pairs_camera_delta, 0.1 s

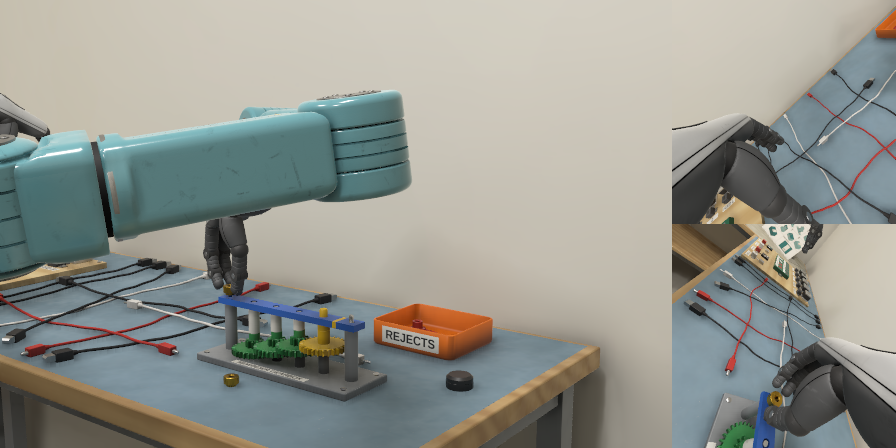R -137 74 1166, 1 98 18, -49 -15 86, 23, tips 15 28 124, 24 66 125, 6 66 125. L -448 -55 1298, 1 98 17, -62 14 -77, 96, tips 15 12 123, 21 -106 124, 4 -106 125. Base. Camera 375, -1 -98 -17

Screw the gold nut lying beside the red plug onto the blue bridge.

R: position x=+1 y=+1 z=+0 rotation rx=-0.1 ry=-23.5 rz=-4.7 grip=-5 thumb thumb_x=+0 thumb_y=+5 thumb_z=+0 index index_x=+0 index_y=-3 index_z=+0 middle middle_x=+0 middle_y=-4 middle_z=+0 | L: position x=+0 y=+0 z=+0 | base forward=+0 left=+0 turn_left=+0.0
